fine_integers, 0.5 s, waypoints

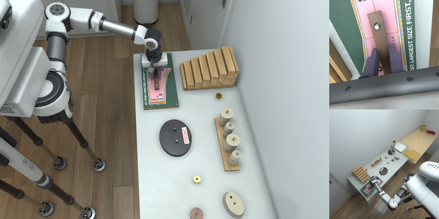R 542 337 51, 4 -3 -100, -99 -17 -3, 21. Base. Camera 639 -430 1010, -4 52 -85, 100 8 1
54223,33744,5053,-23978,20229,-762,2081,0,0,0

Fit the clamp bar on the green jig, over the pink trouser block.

54211,33714,4684,-24224,20383,-819,7,21,31,-2
